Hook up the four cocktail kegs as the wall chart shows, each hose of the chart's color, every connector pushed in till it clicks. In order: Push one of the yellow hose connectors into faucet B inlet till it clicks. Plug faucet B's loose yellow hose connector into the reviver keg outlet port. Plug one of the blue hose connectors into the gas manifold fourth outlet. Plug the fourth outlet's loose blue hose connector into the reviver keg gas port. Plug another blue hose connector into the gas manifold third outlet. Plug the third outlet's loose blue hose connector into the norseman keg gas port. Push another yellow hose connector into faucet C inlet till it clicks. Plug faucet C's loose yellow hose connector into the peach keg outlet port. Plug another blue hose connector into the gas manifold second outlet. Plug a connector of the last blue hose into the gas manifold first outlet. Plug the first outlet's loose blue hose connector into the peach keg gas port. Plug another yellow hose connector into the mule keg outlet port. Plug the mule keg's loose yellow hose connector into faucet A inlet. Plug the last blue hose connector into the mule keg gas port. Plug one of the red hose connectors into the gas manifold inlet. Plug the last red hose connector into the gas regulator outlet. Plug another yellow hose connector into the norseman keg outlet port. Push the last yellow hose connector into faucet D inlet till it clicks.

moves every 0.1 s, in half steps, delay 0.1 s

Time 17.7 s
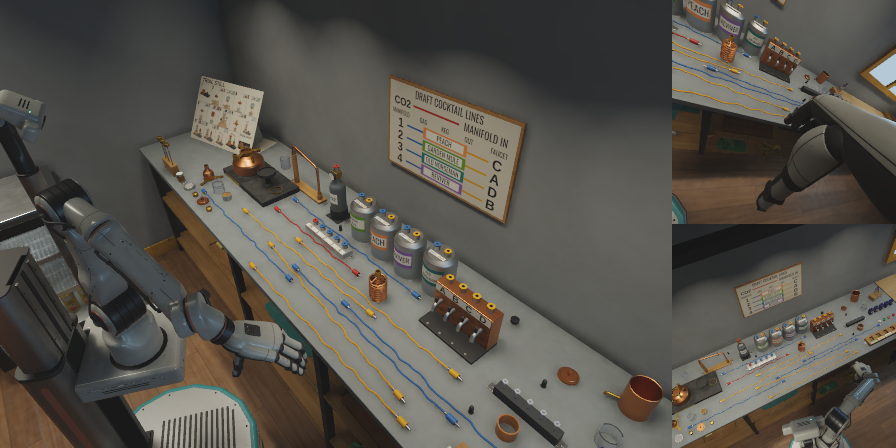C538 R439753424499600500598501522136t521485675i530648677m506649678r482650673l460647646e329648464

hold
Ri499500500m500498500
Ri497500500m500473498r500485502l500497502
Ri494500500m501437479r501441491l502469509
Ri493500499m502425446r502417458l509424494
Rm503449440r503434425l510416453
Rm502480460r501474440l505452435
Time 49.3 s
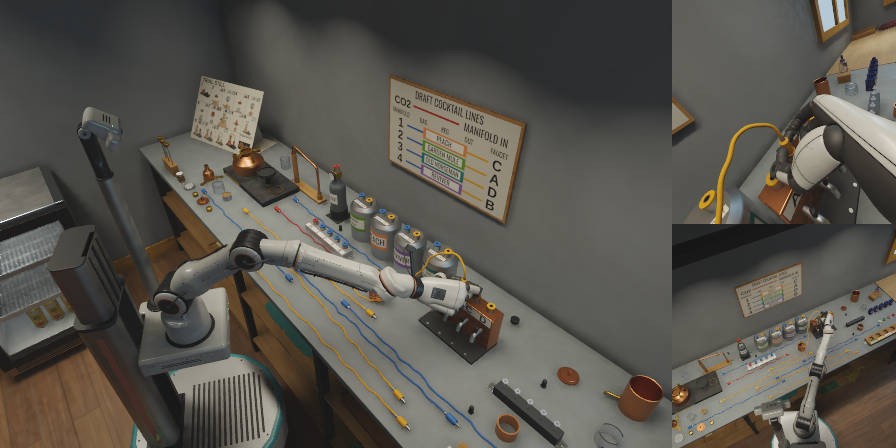C538 R585768504555552565579493439000t529552651i526584656m509564589r485561579l468559572e423715495

R500500498
hold
hold
R498500500t501523488i505474484
Rt500510496i502488495
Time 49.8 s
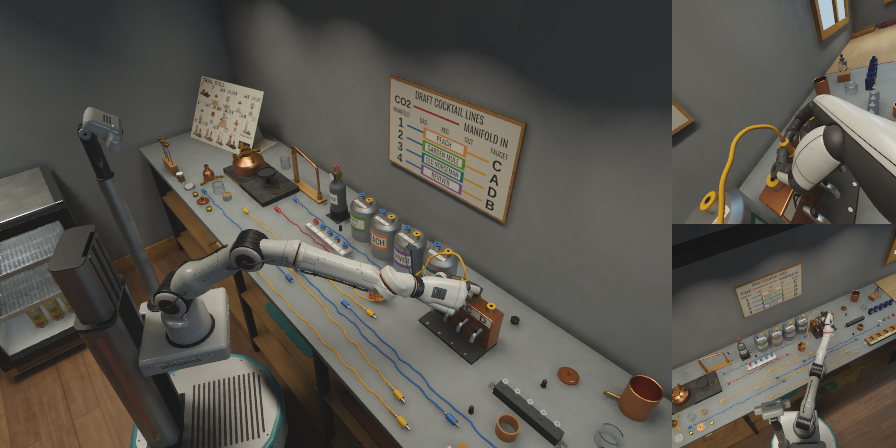C538 R585767504554552566579495439001t527552652i526584656m509564589r485561579l468559572e423715495

R496500500t500499500i500499500
Rt500499500i499501500
R494500497t500499499i500501499
R491498493t500499499i500501499
R484492482t500496500i500503499m500500501r500500501l500500501
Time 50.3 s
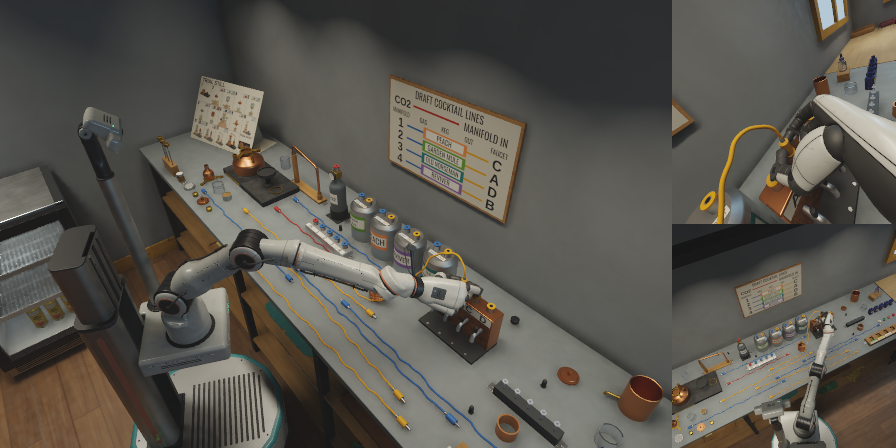C538 R584767504554552566579495439005t527549652i525587657m509564589r485561579l468559572e422714494

R473486471t498489503i499509499m500499507r500499502l500499502
R459482454t498491503m500497511r500497509l501497507
R450484445t497495501i499504500m500498511r500498506l502496507
R451478455500500504500m500499508r500498509l501498507
R451472477503502510500t499499500r500499507l501500505
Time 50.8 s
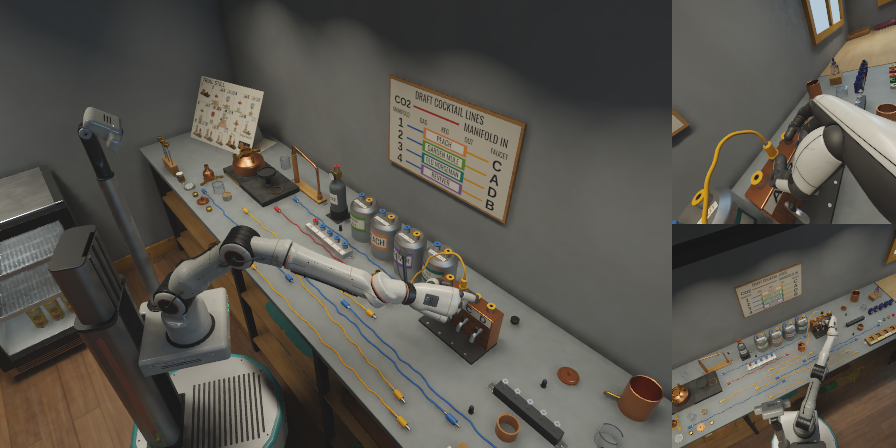C538 R575764493555552566579495438018t525539654i524595656m509561602r485558587l469555579e415706490

R441480495506506517500r500498504l501500502
R426496502509510525500m500500501r500500502l501500502
R415508512510512531500
R410518520510514533500
R411524528508514535500
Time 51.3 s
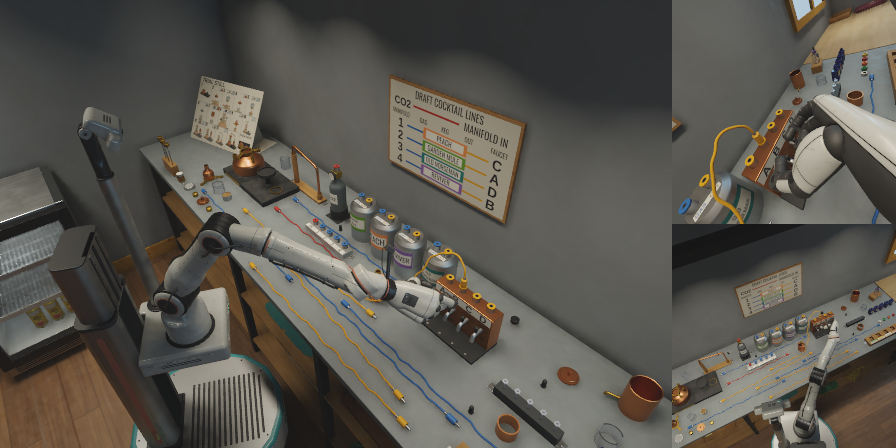C538 R557763492550557565572515432018t524539654i524595656m509561605r486557593l470555584e400693494

R411526536506514536500
R414528542504516536500
R415528548504518534500
R416526556502520534500
R418522561500520532500
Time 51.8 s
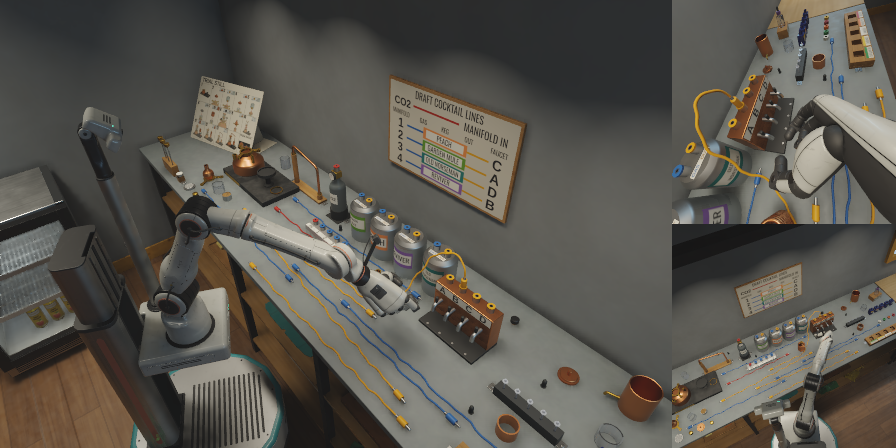C538 R533771503543566561551538423018t524539654i524595656m509561605r486557593l470555584e386685501

R421520569498520532500
R423520571498522532500
R424518577496522533500
R427518581495522531500
R433514580495522531500
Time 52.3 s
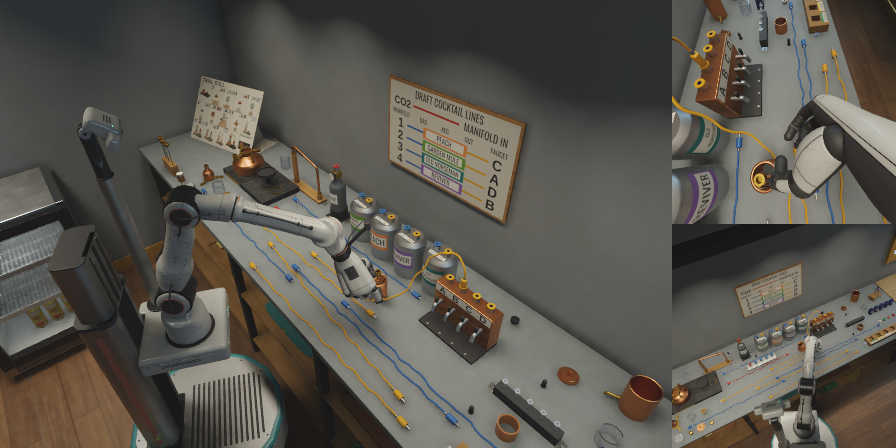C538 R511777521535579551521547414018t524539654i524595656m509561605r486557593l470555584e379682508

R434514580495522531500
R437512584495522531500
R437512586495522531500
R439510583495522531500
R441510583495522531500
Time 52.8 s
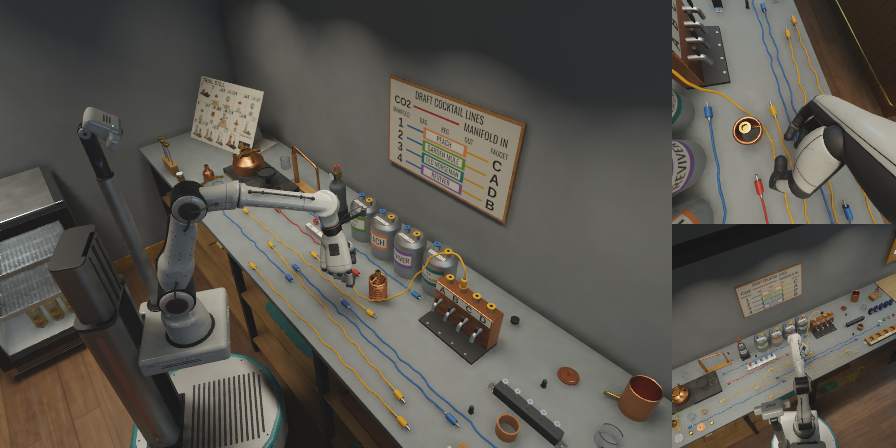C538 R493781542522589540488544411018t524539654i524595656m509561605r486557593l470555584e383684516

R445510583495522531500
R447510580497522530500
R446508578500522532500
R448508576500522532500
R452508576499522530500
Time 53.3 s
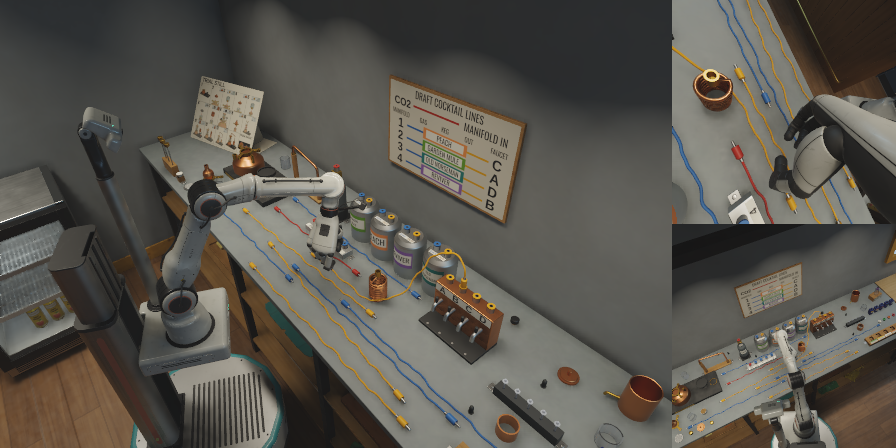C538 R477784564505594534458532415018t524539654i524595656m509561605r486557593l470555584e394692527

R452508574499524530500
R454510572499524530500
R455514569499524530500
R457518565501522530500
R461520561501522528500
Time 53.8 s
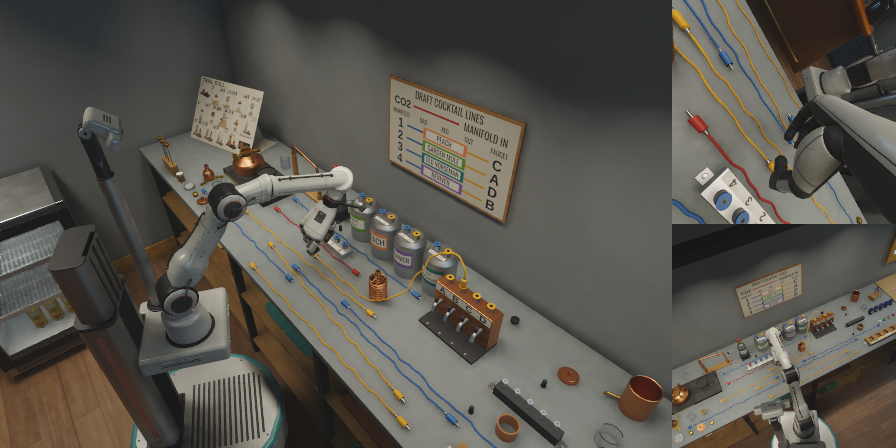C538 R463787583486594532434515426018t524539654i524595656m509561605r486557593l470555584e404703537

R468524552501520526500
R476528539502516522500
R483532524504514516500
R489532513501510512500
R494520505
